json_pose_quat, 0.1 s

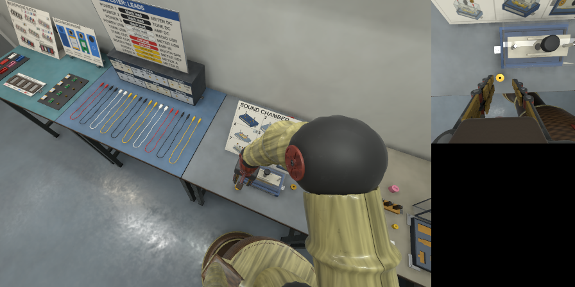R 323 301 104, 1 -1 -100, 24 -97 1, 46. Base. Camera 26 236 986, 38 29 -88, 61 -79 0
{"arm": {"position": [0.323, 0.301, 0.104], "rotation": [0.004, 0.993, 0.119, 0.002], "gripper": 0.046}, "base": [0.000, 0.000, 0.000]}

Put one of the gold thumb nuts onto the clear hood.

{"arm": {"position": [0.314, 0.307, 0.080], "rotation": [0.001, 0.993, 0.118, 0.001]}}
